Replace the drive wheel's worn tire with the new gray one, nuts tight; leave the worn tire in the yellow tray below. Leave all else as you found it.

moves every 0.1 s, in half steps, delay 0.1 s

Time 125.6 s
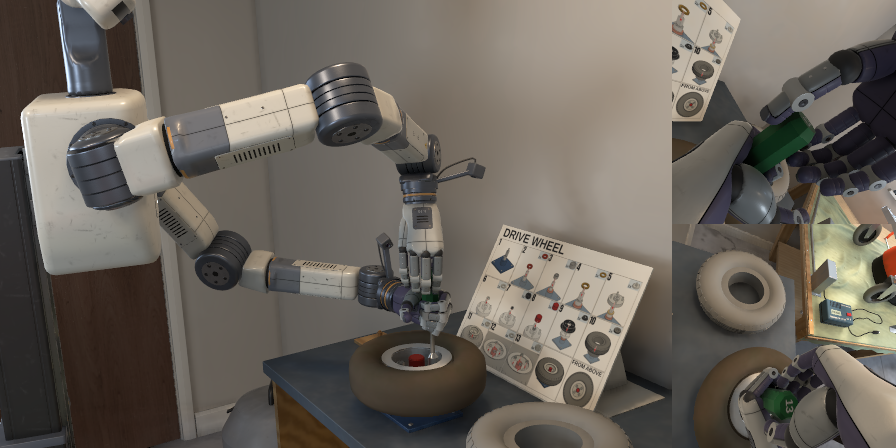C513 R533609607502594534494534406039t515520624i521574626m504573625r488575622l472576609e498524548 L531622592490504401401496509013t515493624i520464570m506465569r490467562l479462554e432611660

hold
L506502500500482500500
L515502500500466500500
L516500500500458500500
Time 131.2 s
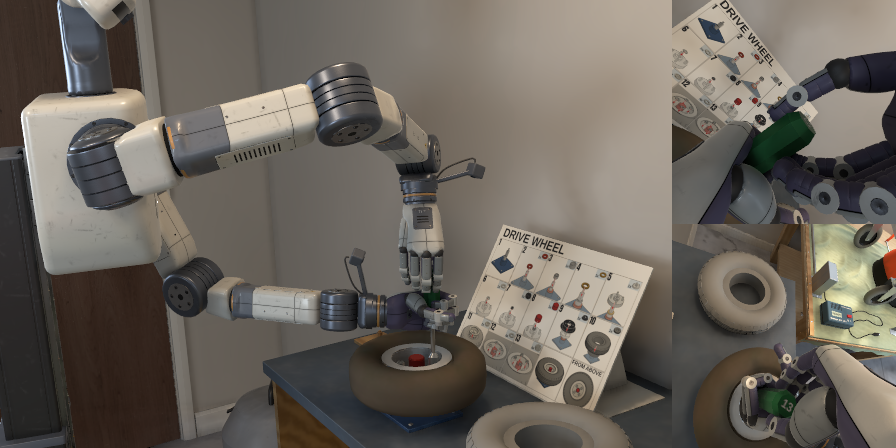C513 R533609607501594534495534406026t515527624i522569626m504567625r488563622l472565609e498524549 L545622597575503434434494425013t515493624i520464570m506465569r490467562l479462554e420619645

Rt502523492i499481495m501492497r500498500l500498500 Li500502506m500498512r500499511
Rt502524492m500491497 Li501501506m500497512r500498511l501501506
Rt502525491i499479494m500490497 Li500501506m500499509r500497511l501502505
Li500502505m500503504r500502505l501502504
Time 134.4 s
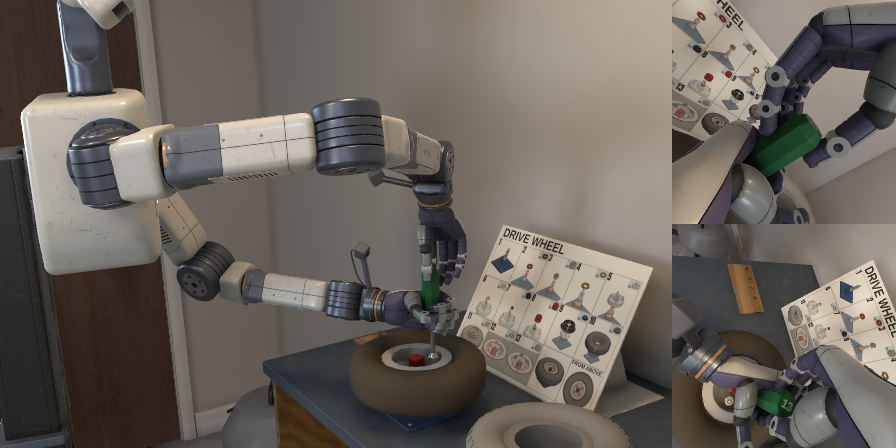C513 R533609608494594467516534593026t515527624i521569626m504567625r488561622l472563609e499535531 L541623595547503412412494453010t515493624i519469583m506467582r491470579l482468571e424616662

R492500498498380500500e504530526
R493500496498380500500e504520534
R495500495500378500500t501514496m500497499e503514536
R497500495498380501500
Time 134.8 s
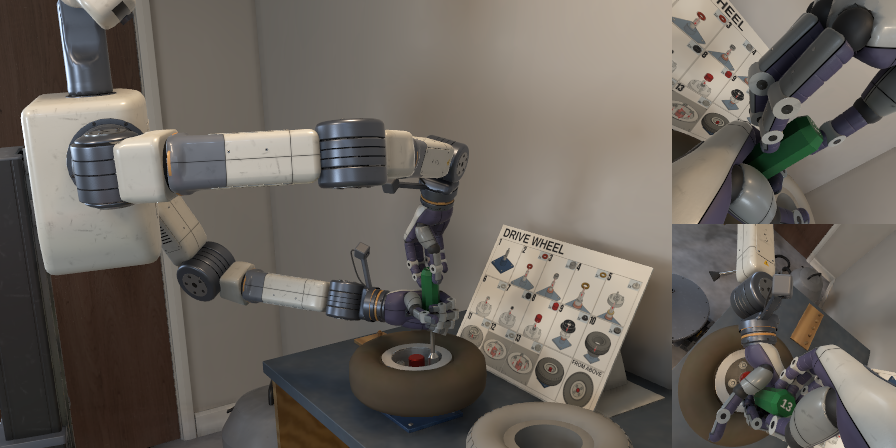C513 R533609608521594473443534575026t516526624i521569626m504567625r488561622l472563609e500540536 L540623595547503412412494453010t515493624i519469583m506467582r491470579l482468571e424616662

R500500494498378500500t501516495i499486496m500496499
R500500494498380500500t501515496e500502539
R500500494500380500500t502518495i499485496m501496499
R501500494499380498500t502522493i499484495m501495498
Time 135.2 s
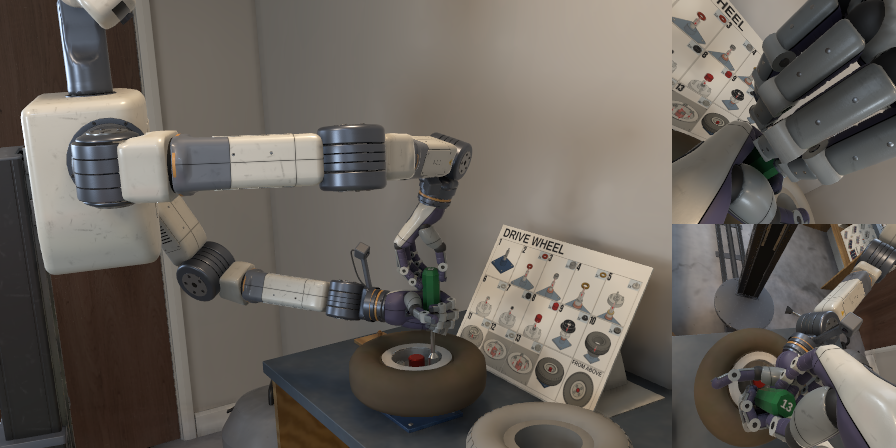C513 R533609607533594498406533507026t515526624i521568626m504566625r488561622l472563609e500542543 L541623595547503412412494453010t515493624i519469583m506467582r491470579l482468571e423616662

R503500495500380498500t503525492i499482495m501494498e501490519
R505500495500380498500
R505500495500386498500
R502500499499422498500t502523492
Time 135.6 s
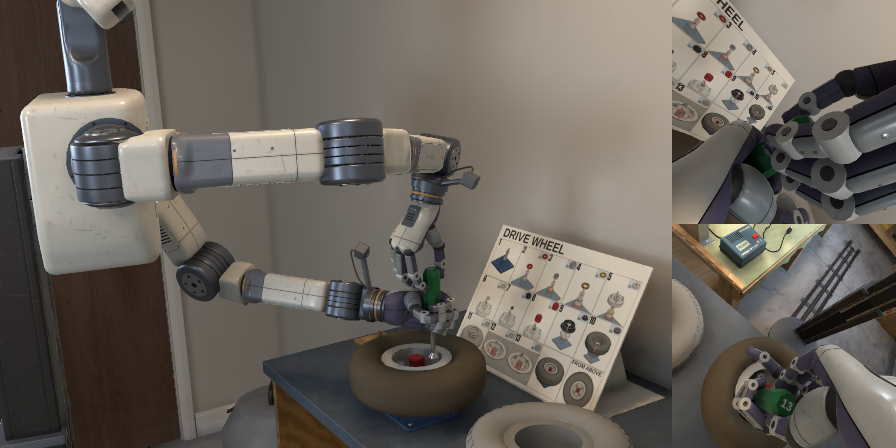C513 R533609607524594524431534436025t515527624i522568626m504567625r488561622l472563609e500541545 L540623595547503412412494453010t515493624i519469583m506467582r491470579l482468571e424616662

Rt502521493i498484495m501495498
R501500502500492500500t502517495i498485496
Rt501512497i499488497m500497499
hold
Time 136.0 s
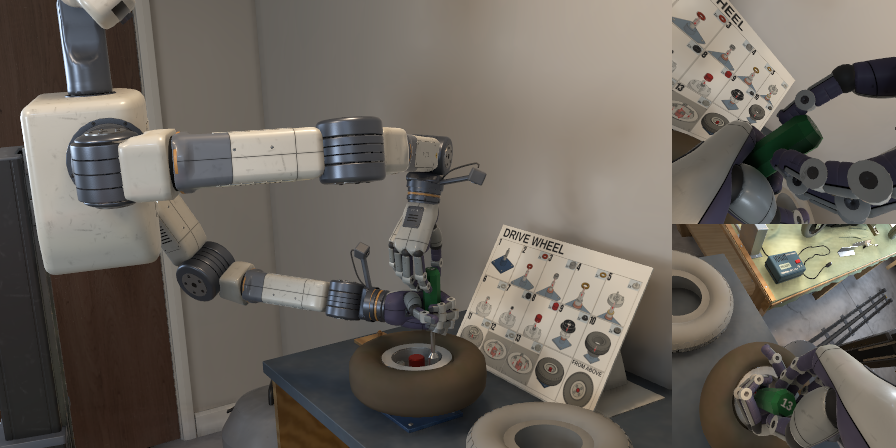C513 R533609607520594526442533426026t515527624i521569626m504567625r488561622l472563609e500540546 L541623595547503412412494453010t515493624i519469583m506467582r491470579l482468571e424616662

Ri499488497
R500500500500502498500t501507499i499493499m500498500
R500500500500504498500t500501500i500499500m501500500
R500500500502516499500t500499500i500502500m500502500r500502500l500502500e500494498
R500500502502536500500t501497500i500504500m500505500r500505500l500505500
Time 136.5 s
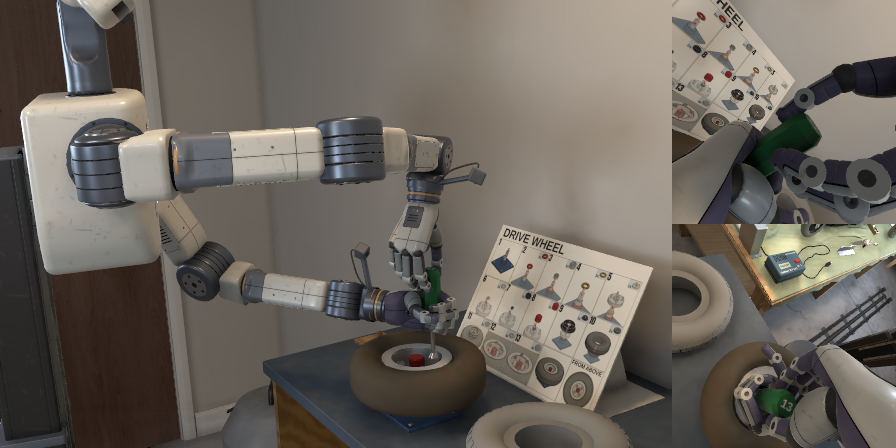C513 R533609607522594526440534427028t514525625i521569626m504567625r488561622l472563609e500540546 L540623595547503412412494453010t515493624i519469583m506467582r491470579l482468571e424616662

R499500504500564500500t501494499i500506499m500508500r500511500l500510500
R497500505500592500500m500505500r500511500l500511500
R497500505500610500500t500497500i500502500l500508500e501504488
R497502503500620500500i500499500
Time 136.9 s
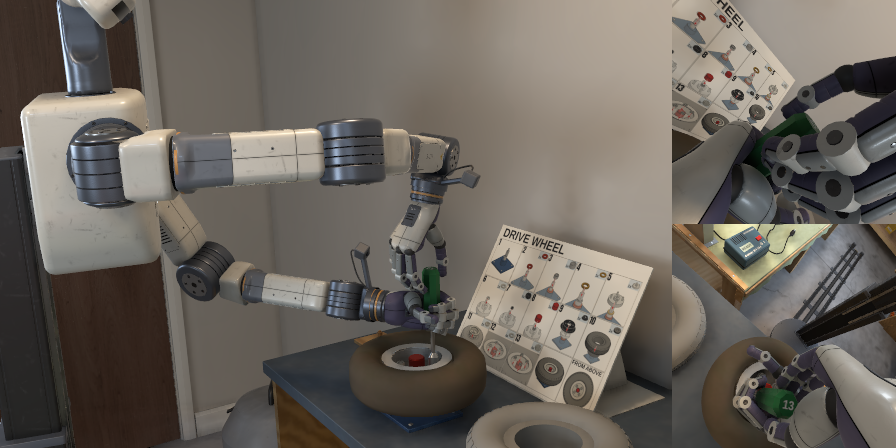C513 R533609608532594513413534464040t515520624i522575625m504574625r488572622l472574609e500542545 L541623595547503412412494453010t515493624i519469583m506467582r491470579l482468571e424616662

R501500504500622500500
R501500504500620500500e500500467
R500500506500618500500
R503498505500620498500
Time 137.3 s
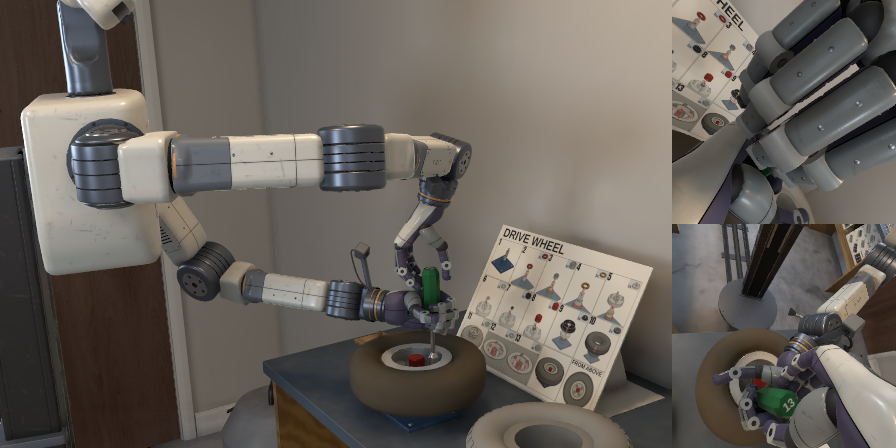C513 R533609607531594484416534541040t515519624i521574625m504574625r488574622l472576609e500542540 L541623595547503412412494453010t515493624i519469583m506467582r491470579l482468571e424616662

R503500505500620500500e498488460
R505500503500620500500
R506500501500620500500e497470470
R506500501500620498500
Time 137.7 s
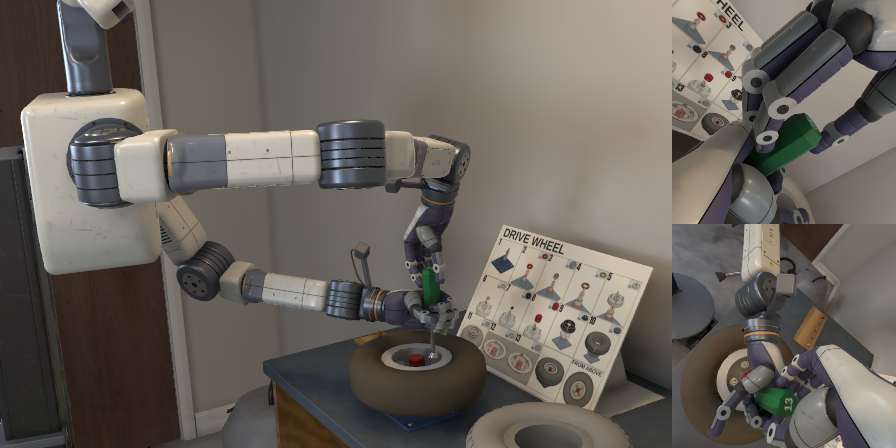C513 R533609608509594466474535590040t515519624i521574625m504574625r488574622l472576609e500538533 L541623595547503412412494453010t515493624i519469583m506467582r491470579l482468571e424616662

R506498500500618498500
R504500499502616500500e496460491
R505500497502616500500
R505500497500616500500
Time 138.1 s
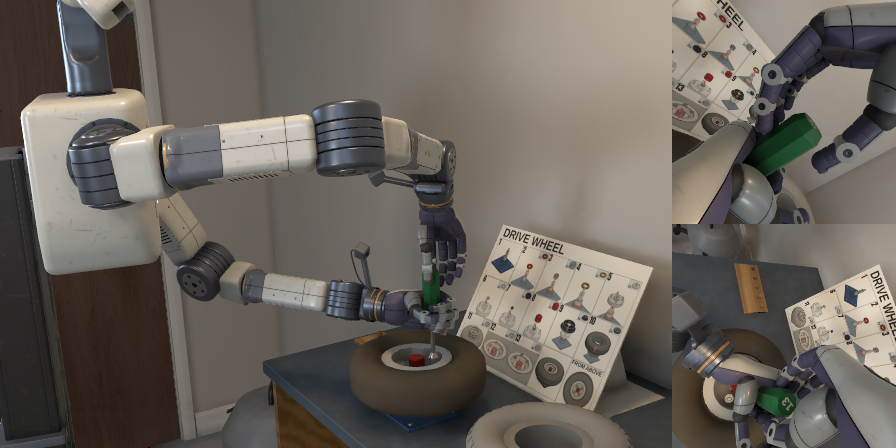C513 R533609607482594470548535581040t515519624i521574625m504574625r488574622l472576609e499530530 L541623595547503412412494453010t515493624i519469583m506467582r491470579l482468571e424616662

R503500497500616500500e496464515
R503500497500618500500
R501500496500620500500
R501500496500620500500e499478537
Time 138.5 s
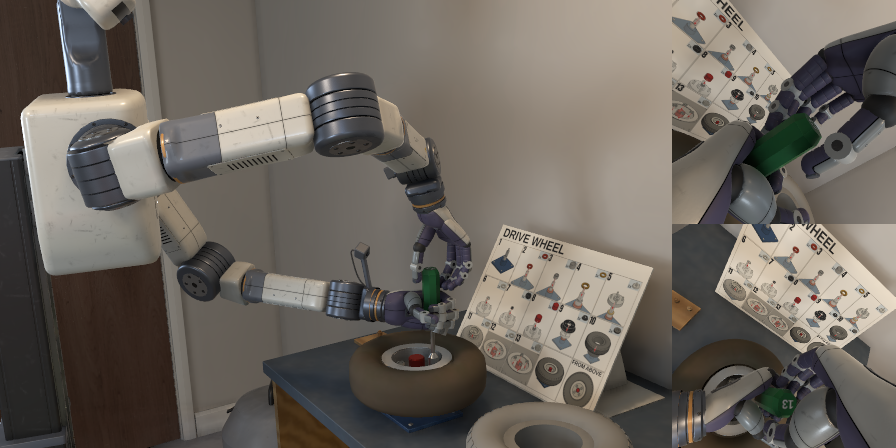C513 R533609608466594492591535521040t515519624i521574625m504574625r488574622l472576609e498525534 L541623595547503412412494453010t515493624i519469583m506467582r491470579l482468571e424616662

R501498494498622500500
R500498494498620500500
R497500495500620500500e500498539
R495502495500620500500
